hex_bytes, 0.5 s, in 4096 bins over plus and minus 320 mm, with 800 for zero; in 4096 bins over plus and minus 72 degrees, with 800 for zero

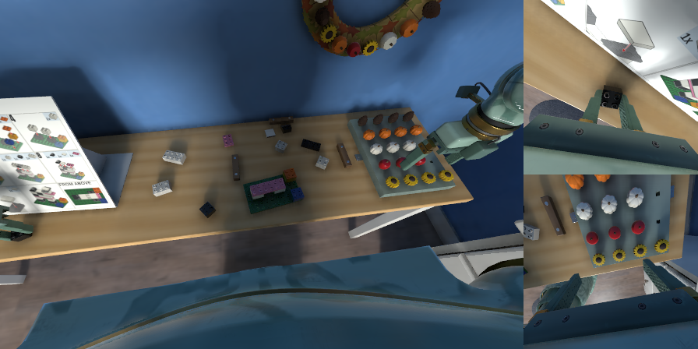R 408 390 245, 0 100 0, 99 0 13, 110. L -642 509 100, 0 100 1, 89 -1 46, 31. Base. Camera 529, 0 88 47, 100 0 0

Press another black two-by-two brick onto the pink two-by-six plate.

8008008008008008000007F781D77A800800800D03800800800
